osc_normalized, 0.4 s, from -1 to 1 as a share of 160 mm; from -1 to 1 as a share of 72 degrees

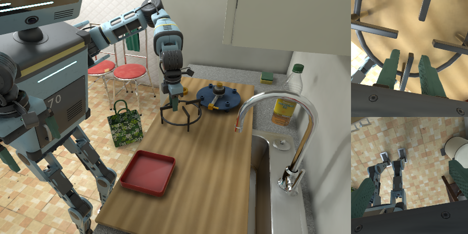R 333 -274 266, 0 0 -100, 0 -100 0, 110. L 474 225 111, 0 1 -100, 70 -72 -1, 30. Base. Camera 819 -488 669, -34 71 -62, 91 41 -2

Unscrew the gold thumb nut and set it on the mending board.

[0.000, 0.000, 0.000, 0.000, 0.000, 0.000, -1.00, 0.000, 0.000, 0.036, 0.000, 0.000, 0.000, 0.46, 0.000, 0.000, 0.000]
